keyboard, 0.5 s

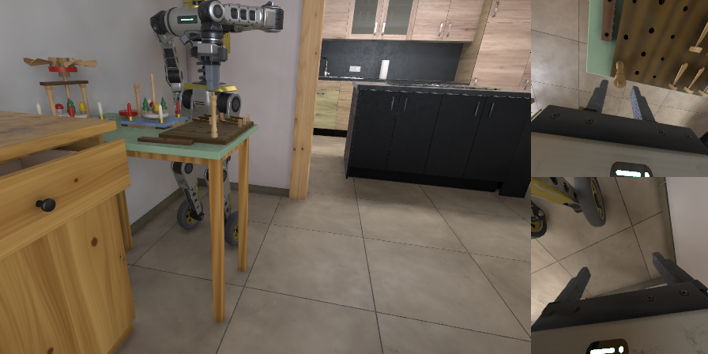R -505 562 1857, 7 100 4, -91 5 41, 110. L -166 65 973, 0 100 0, 22 0 98, 40. Base. Camera 1032, 1 36 93, 100 -4 0

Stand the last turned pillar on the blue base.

L> a1 f36 w1
